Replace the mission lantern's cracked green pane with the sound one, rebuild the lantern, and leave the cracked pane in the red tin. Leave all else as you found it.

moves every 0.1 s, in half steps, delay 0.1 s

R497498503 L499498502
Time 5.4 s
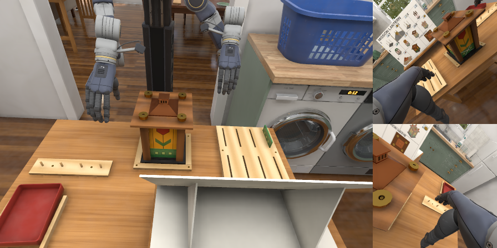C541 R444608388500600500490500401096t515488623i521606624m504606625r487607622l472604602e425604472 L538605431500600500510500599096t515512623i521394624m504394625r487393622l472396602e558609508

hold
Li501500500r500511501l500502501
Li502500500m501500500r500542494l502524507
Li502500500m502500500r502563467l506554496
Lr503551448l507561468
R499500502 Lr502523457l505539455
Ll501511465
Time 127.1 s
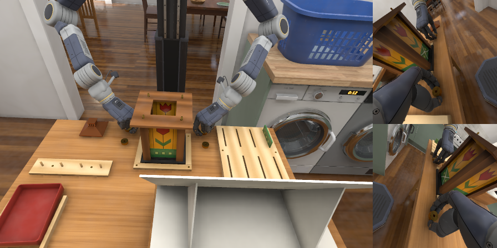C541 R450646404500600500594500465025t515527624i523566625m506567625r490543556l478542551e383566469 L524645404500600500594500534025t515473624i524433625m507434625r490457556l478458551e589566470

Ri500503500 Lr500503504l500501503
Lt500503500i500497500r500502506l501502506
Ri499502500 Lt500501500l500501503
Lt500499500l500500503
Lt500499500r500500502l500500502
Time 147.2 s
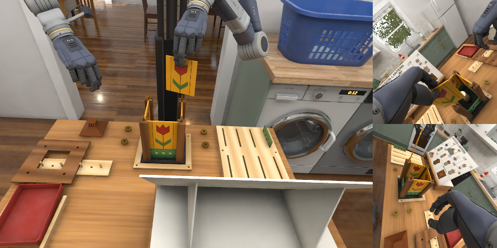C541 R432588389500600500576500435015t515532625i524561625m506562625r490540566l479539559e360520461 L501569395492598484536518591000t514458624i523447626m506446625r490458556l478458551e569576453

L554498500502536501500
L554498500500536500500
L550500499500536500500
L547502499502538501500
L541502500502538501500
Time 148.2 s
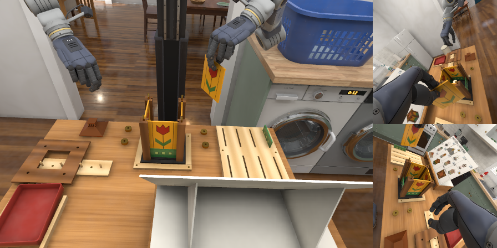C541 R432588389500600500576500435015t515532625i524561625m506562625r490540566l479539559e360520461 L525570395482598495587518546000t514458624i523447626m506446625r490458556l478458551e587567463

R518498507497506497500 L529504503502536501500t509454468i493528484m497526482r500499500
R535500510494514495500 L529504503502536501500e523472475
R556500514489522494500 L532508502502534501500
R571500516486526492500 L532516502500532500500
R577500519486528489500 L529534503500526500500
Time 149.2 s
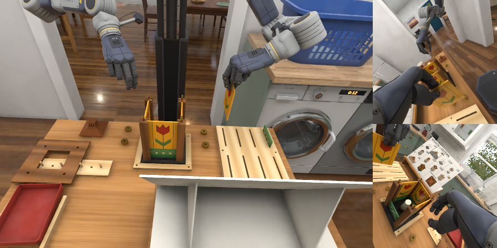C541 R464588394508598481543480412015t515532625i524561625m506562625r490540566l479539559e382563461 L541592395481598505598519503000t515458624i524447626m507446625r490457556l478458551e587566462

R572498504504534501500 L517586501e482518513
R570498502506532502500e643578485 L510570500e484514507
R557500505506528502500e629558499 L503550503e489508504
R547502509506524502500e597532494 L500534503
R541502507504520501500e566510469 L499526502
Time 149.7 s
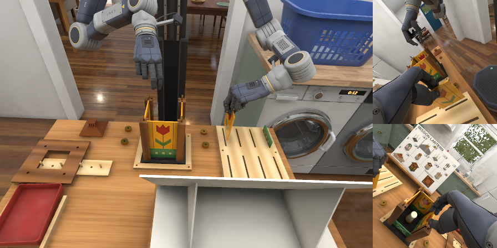C541 R482588395503599485515485402015t515532625i524561625m506562625r490540566l479539559e416581456 L544612394481598505598519503000t515458624i524447626m507446625r490457556l478458551e583570464

R540512504503520500500e545496454 L496516502
R540526501503518500500
R529534503502512501500
R510538503
R501526506
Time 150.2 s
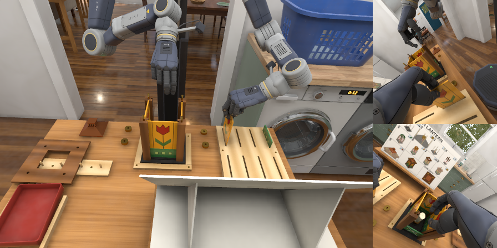C541 R492595395499599488499488401015t515532625i524561625m506562625r490540566l479539559e423581450 L544616394481598505598519503000t515458624i524447626m507446625r490457556l478458551e583570464

R496508505
hold
R499500502
L499498502
hold
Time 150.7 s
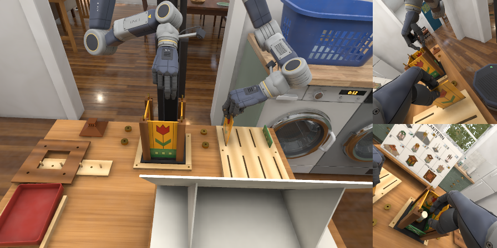C541 R491597396500599488500488401015t515532625i524561625m506562625r490540566l479539559e423581451 L544615394481598505598519503000t515458624i524447626m507446625r490457556l478458551e583570465

hold
R495500503 L495496503
hold
hold
hold
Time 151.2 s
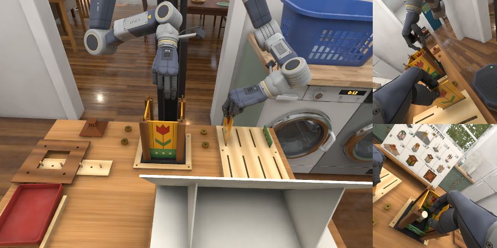C541 R491597396500599488500488401015t515532625i524561625m506562625r490540566l479539559e423581452 L544615395481598505598519503000t515458624i524447626m507446625r490457556l478458551e583571465

R499520502 L499502502500498500500
R499542502 L499504502498498499500
R499560502 L499502502
R497574500e499510553 L497502500
R497578503e501508550 L499504502
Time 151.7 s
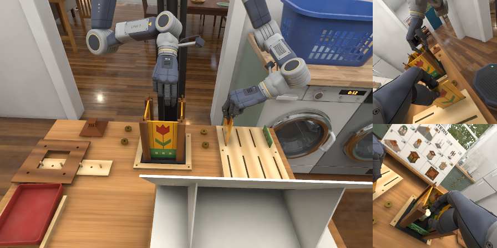C541 R491608396499599488500488401015t515532625i524561625m506562625r490540566l479539559e423584462 L544616394481598504598519503000t515458624i524447626m507446625r490457556l478458551e582571465

R497576503e501506540 L499504502
R499572502e498502522
R499564502 L497500500
R499550502 L497500503497500500500
R499536502 L498502506494500501500
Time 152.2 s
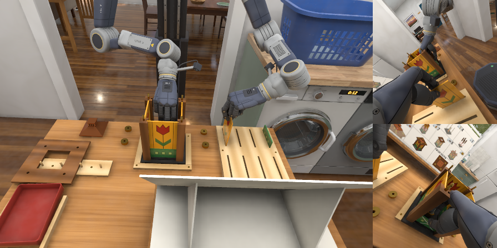C541 R491628396499599488500488401015t515532625i524561625m506562625r490540566l479539559e422584467 L544617394481598504598519503000t515458624i524447626m507446625r490457556l478458551e582571465

R497528503 L498504509493500499500
R497526503 L497504510493500499500
R497516503
hold
L499498502
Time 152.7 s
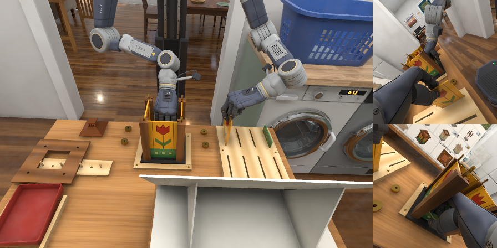C541 R491635396500599488500488401015t515532625i524561625m506562625r490540566l479539559e422584467 L544619395481598499598519502000t515458624i524447626m507446625r490457556l478458551e580573468

Rt500505500i500496500m500496500
Rt500506500i500495500m500495500
Rt500506500i500495500m500495500
Rt500505500i500495500m500495500
Rt500505500i500495500m500495500
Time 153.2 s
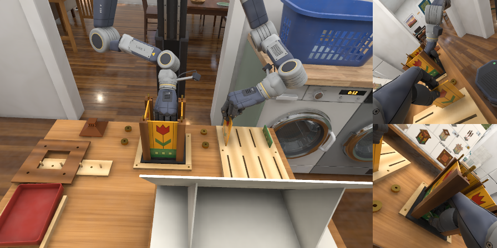C541 R491635396500599488500488401004t515538625i524556626m506556625r490540566l479539559e422584467 L544619395481598499598519502000t515458624i524447626m507446625r490457556l478458551e580573468

Rt500502500i499494500m500494500 Lt510455469m497526481
Rt502520492i497491496m499492495r500500499l500501499
Rt505538479i495483491m498484489r500500497l500500498
Rt508549464i494477485m498478483l501500497
Rt508546466i495475485r500500497l501500497
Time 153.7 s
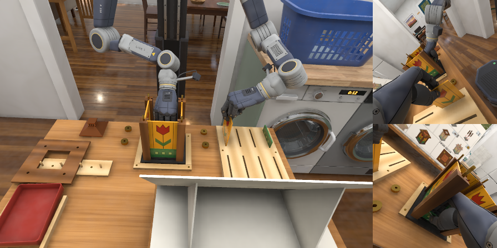C541 R491635396500599488500488401000t515541624i521554626m507554625r490540564l479539558e422584467 L544619395481598499598519502000t515459624i524447626m506446625r490457556l478458551e580573468

Rt508546468i496473485m497475484r500500497
Rt508545468r500500497l500500498
Ri494474486r500500497l500500498
R499496502
R499488502r500501497l500501498 L497506503
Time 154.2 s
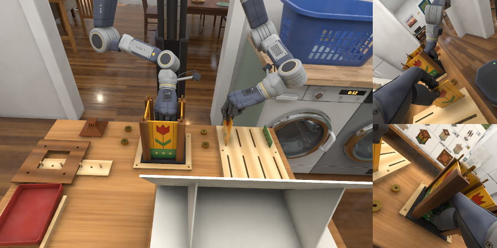C541 R491635396500599488500488401000t515542624i523554625m506554625r491540560l479539554e422584467 L544619395481598499598519502000t515459624i524447626m506446625r490457556l478458551e580573468

R497476503 L497514503t506463479i494522489m498520487
R496464502 L499512502t502486495i498508497m499507496
R497456500r499501499l500501499 Lt500501500i500499500m500499500
R499440502 Lt500502500i499498500m500498500
R497426503 Lt500503500i500497500m500497500
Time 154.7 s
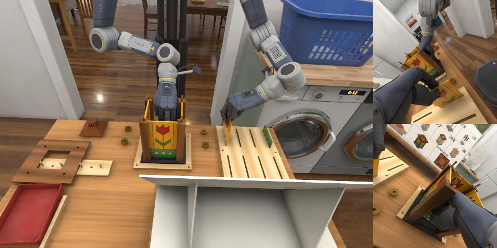C541 R491626396500599488500488401000t515542624i523554625m506554625r490541557l479541552e423584468 L544621395481598499598519502001t515461625i524445626m506445626r490457556l478458551e580573468

R497422503r500501499l500501499 Lt500503499i500496499m500497499
R499422502500502500500 L497494503t500508499i500493499m500493499r500500503l501502502
R497420500e492490437 L497476503t500506500i500495500m500495500r500501504l500501503
R497418500r500501499e494486431 L500456503t500505500i500496500r500502507l500501504
R499420502e501482432 L513444503t500503500i500498500m500498500r500501504l500501503
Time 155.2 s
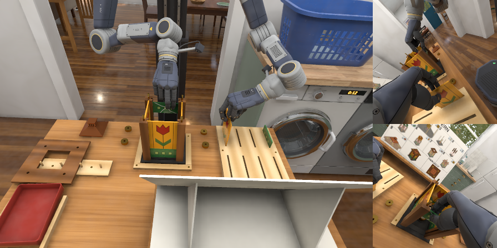C541 R491604396500599488499488401000t515542624i523554625m506554625r490542556l478542551e423583456 L544617395481598499598519502015t515468624i524438625m506438625r490458559l478459553e581572468

R500422503e506482433 L530446504t500502500m500499500r500499503l501503504
R500434503e508482442 L559466509500502497500r500500502l501502503
R499450502e508484455 L584488511501502496500r500500502l501500503
R497472503e504492475 L594498511501502496500l500500501
R497490503 L595500512499502494500r500501501l500500501
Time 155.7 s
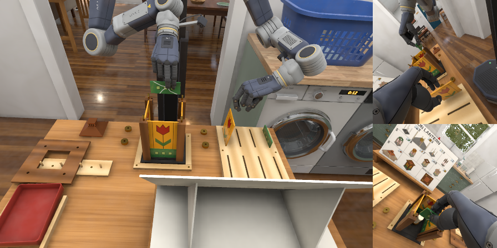C541 R491586396500599488499488401000t515542624i523554625m506554625r490543556l478542551e425578443 L559608397483599500599517502019t515470624i524437625m506436625r490459564l479461558e588567469

L592500513499502494500r500501501l500500501
L585506512501502496500e529470493
L567526510501502496500r500500501e522476489
Rt507545469 L546546506
L523566503
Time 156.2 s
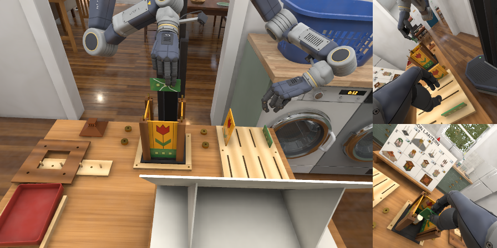C541 R491586396500599488499488401000t515542624i523554625m506554625r490543556l478542551e425578443 L582613399487599500599513500019t515470624i524437625m506437625r490460566l478461559e594561467

L506576502500500497500
L499564502
L499546502
L497522503
L497504503
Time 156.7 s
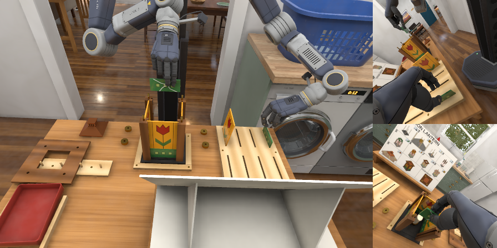C541 R491586396500599488499488401000t515542624i523554625m506554625r490543556l478542551e425578443 L585630399488599500599512500019t515470624i524437625m506437625r490459566l478461559e591563464

hold
hold
R479498491 L499516502500500503500
R455498479498500499500 L499534502
R433500469 L499538502
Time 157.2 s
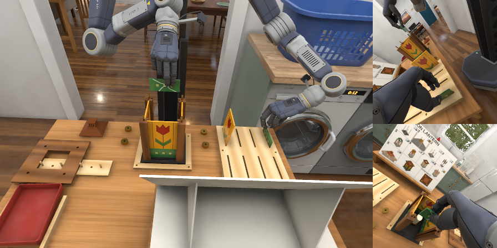C541 R488586394500599488499488401000t515542624i523554625m506554625r490543556l478542551e423579446 L585633400486599500599514500019t515470624i524437625m506437625r490459566l478461559e590564462

R418500462497498500500e466514558 L499532502t500497500i500504500m500504500
R409498460496498499500e472512560 L496518502t500496500
R407498459496500499500e480510556 Li500505500m500505500
R410500458e488506544 Lt500497500i500505500m500505500
R411500457496500502500e489502532 L500498503t500497500i500505500m500505500
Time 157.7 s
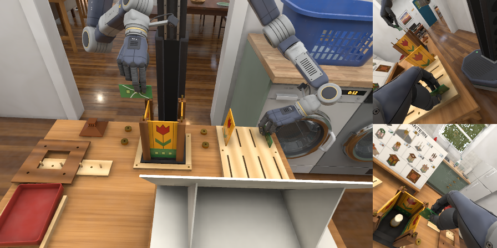C541 R465586383501599485500485401000t515542624i523554625m506554625r490543556l478542551e416582462 L585638399486599500599514500011t515467624i524441625m506441625r490459566l478461559e589564460

R411502454494500501500e486500524 Li500505500m500505500
R412506453494498501500e482498516 Lt500497500i500505500m500505500
R415512449494496501500e478496511 Lt500497501i500505500m500504500
R419518448493494499500e474492507 Lt500496501i500502500m500501500
R424524444490490500500e469492503 Lt501491497i498505498m499505497
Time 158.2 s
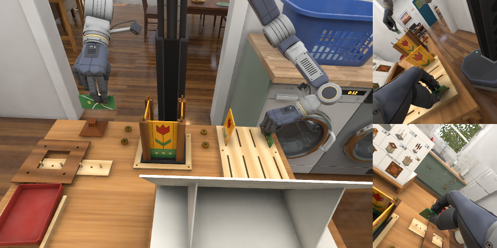C541 R442588368501598481503481402000t515542624i523554625m506554625r490543556l478542551e411581466 L585638400486599500599514500002t515464625i525447626m507447626r490459566l478461559e589564460

R427528441487488500500e464488497 Lt504472486i496514493m498514492r500500497l501499498
R430530441488488498500 Lt507457472i493523487m498522485
R431532439488488498500t506544470m498475483 Lt508455468i493525485m497523484r500500497l501500497
R429532438488488498500 L499498502t507454468i491525486m495524484r500500497l501500498
R431532439490488500500 Lt508455469i492526486l500500498
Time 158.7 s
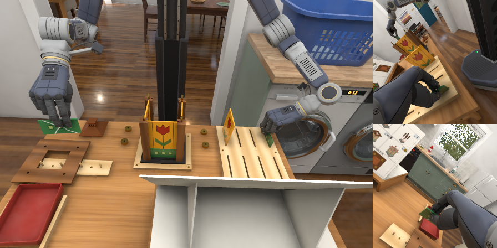C541 R422597351504596472514472405000t515542624i523554625m506554625r490543556l478542551e399576463 L585638400486599500599514500000t515461623i524449625m506448625r490459563l479461557e589564460

R431532439489488501500 Lr500500497l500500498
R434532439487488500500 Li492526485r500500497l500500498
R439532438488488498500
R452532438490490500500 Lr500499497l500499498
R479530437492492501500
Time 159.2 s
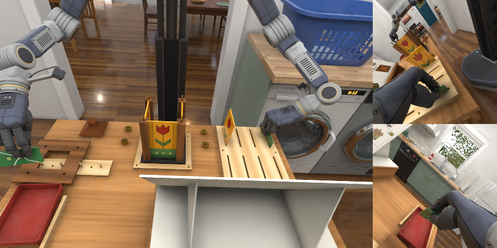C541 R403606333508593464524463410000t515542624i523554625m506554625r490543556l478542551e389566450 L585638399486599500599514500000t515461623i524449626m506449625r490460559l479460554e589564460

R506530438
R523524449497498500500 Lr500499499l500499498
R528516466
R521510484
R510502498 Lr499499499
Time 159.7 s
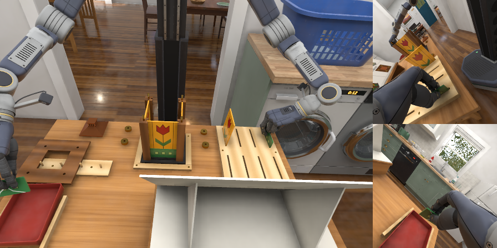C541 R405613319509592461526460412000t515542624i523554625m506554625r490543556l478542551e394563437 L585638399486599500599514500000t515461623i524449626m506449625r490458557l478459551e589564460

hold
hold
hold
hold
R503498503
R503496503
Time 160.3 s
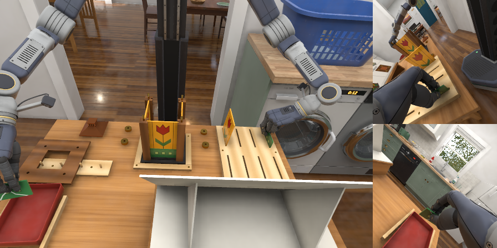C541 R405613319509592461526460412000t515542624i523554625m506554625r490543556l478542551e395563437 L585638399486599500599514500000t515461623i524449626m506449625r490457556l478459551e589564460

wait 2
R500498503
hold
R500500503
R500506503e497502495 Le507502501
R500516503e497512495 L500496503e509510505
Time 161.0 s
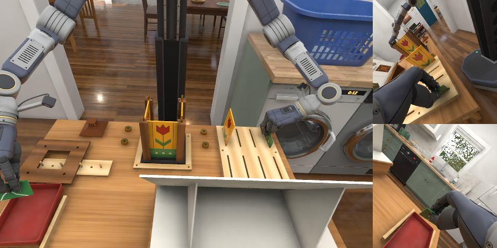C541 R406614319509592461526460412000t515542624i523554625m506554625r490543556l478542551e394563437 L584638399486599500599514500000t515461623i524449626m506449625r490457556l478459551e590564460

R499522502e500524497 Le508522509
R500528503e501530496 Le508528509
R500530503e501534496 Le508530509
R500532503e501534496 Le507530508
R500532503e501534496 Le506530505
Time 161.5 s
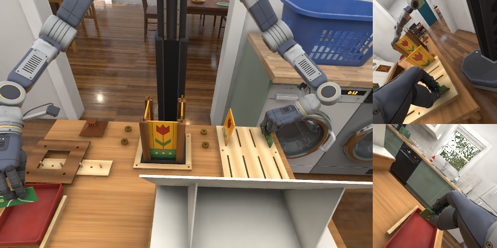C541 R406622319509592461526460412000t515542624i523554625m506554625r490543556l478542551e394572437 L585638399487599500599513500000t515461623i524449626m506449625r490457556l478459551e592572464

R500528503e501530496 L502500501e507526503
R500522503e501524496 Le506520502
R500512503t505544471i494474485e501514496
R500504503e503506497
Re503502497
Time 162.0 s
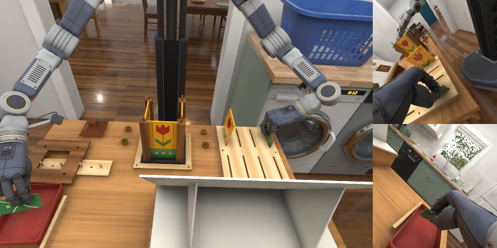C541 R406628319509592461526460412000t515542624i523554625m506554625r490543556l478542551e394577437 L585638399486599500599514500000t515461623i524449626m506449625r490457556l478459551e593577465

hold
hold
R501520506494498498500 L500490503
R502540510488498496500 L500476503
R501542511488498496500 L499464502
R500534510487500497500 L499458502
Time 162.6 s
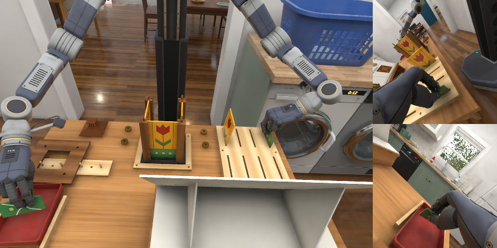C541 R406634319512589456526455415000t515542624i524554625m506554625r490543556l478542551e400582438 L585635399487599500599513500000t515461623i524449626m506449625r490457556l478459551e593577466

R501528508488500498500 L500456503
R499524507491500498500t504535480i495480490m499480487 L499460502
R498512506t501513495i499493497m500493496 L499476502
R499504504t500499500i500501500m500501500 L499492502
R498500506t500498500i500502500m500502500
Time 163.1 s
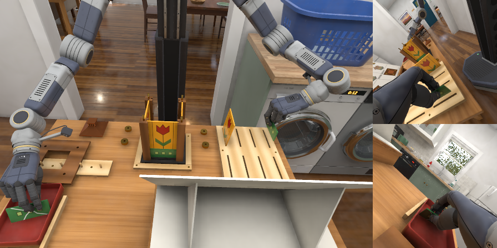C541 R406640321513585450526448419000t515540624i524554625m506554625r490543556l478542551e405585438 L585626399487599500599513500000t515461623i524449625m506449625r490457556l478459551e595575467

R497502510t500498499i500504500m499503500
R496504512t500497499i500504500m500504500
R496506512t500494500i499506500m500506500r500500503l500498504
R496508515i499503500m500503500r500499504l500499503
R496510515t500497501m500501500r500498507l501498506
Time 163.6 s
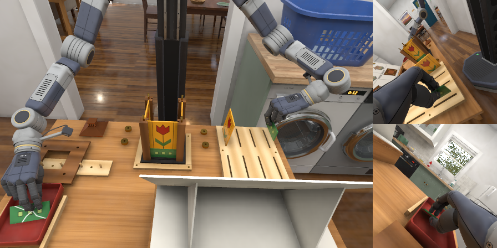C541 R405641323513585450526448419011t515534624i524560625m506561625r490542557l478541553e405586440 L585626399486599500599514500000t515461623i524449625m506449625r490457556l478459551e595575467

R496510512r500499504l500500503
R497510510r500500504l500500503
Rr500500502l500500502
Rr500500502
Rr500500502
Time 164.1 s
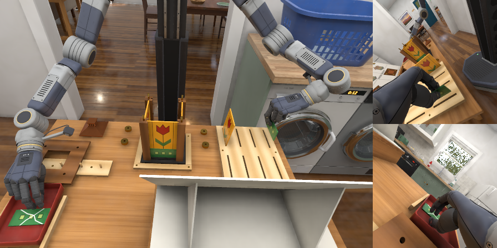C541 R405643325513585449526448419010t515536624i523561625m506561625r490541564l478540558e406587441 L585626399486599500599514500000t515461623i524449625m506449625r490457556l478459551e595575467

Rt501496501r500500502l501500501
R500502503t501495501r500499501
R500492503e497488497 L499488502e504486498
R500476503t501494502l500499501e498472499 L499472502e504468498
R499458502t500497501e498460499 L500456503e503458500
R500448503t500501500e497458503 L499450504e501458498
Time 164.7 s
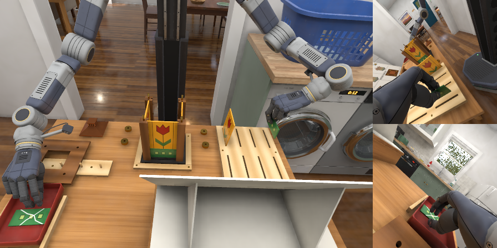C541 R405638325513585450526448418015t515530625i523561625m506561625r490540566l479539560e405582441 L585620399487599500599513500000t515461623i524449625m506449625r490457556l478459551e595570467

R499450504e499460502 L497450503e500458497
R500456503e501458498 L499456502e500458497
R500468503e503456493 L499468502e498460496
R500484503e505470491 L499486502e498476496
Rt499501500e502490494
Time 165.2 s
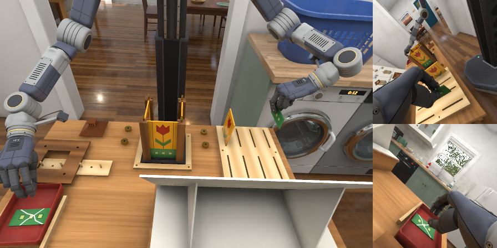C541 R405628325513585450526448419013t516532625i523561625m506561625r490540566l479539560e405572441 L585611399486599500599514500000t515461623i524449625m506449625r490457556l478459551e595560467

R499500502
hold
hold
R493488518 L500474503
R492478535502496501500 L499448502
R511474547509490505500 L495426503e519480502
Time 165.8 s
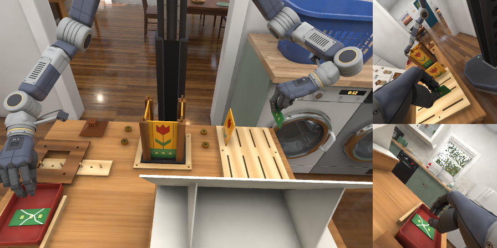C541 R404627327513586450526448418013t515533625i523561625m506561625r490540566l479539560e404573446 L585607399487599500599513500000t515461623i524449625m506449625r490457556l478459551e596559468

R534472550517484508500 L489416501500498500500e529464505
R550470553521480512500 L471424495500494500500e523470503
R555472552524478512500 L450444488500492500500
R557474551524478512500 L430466482503490500500
R557474551524478512500e473486504 L411480477503486500500
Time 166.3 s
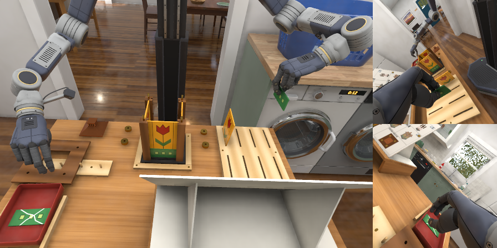C541 R416620342511594468544466417013t515533625i523560625m506560625r490540566l479539560e396573456 L577589397487599500599513504000t515461623i524449625m506449625r490457556l478459551e599555468

R555474552524478512500e476484498 L402488475501484498500
R554474554524478512500e481484492 L399492475501484498500
R549476557522478510500e485486493 L401492477503482497500
R545480562518476509500e487490497 L401492477503480497500
R537484569515476507500e488494508 L399492475500476497500e474522469
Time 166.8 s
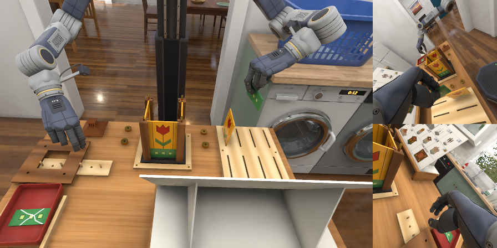C541 R430614357504599490564489424013t515533625i523560625m506560625r490540566l479539560e391569456 L550586390490599501597510520000t515461623i524449625m506449625r490457556l478459551e594560462

R532488575512474507500e492498517 L399492475501474496500
R524494581509472505500e495502529 L399492475503472497500
R517498588506472502500 L400492474504468495500
R509502594504470501500 L399492473502466494500
R506504597503470500500 L400492474501468496500
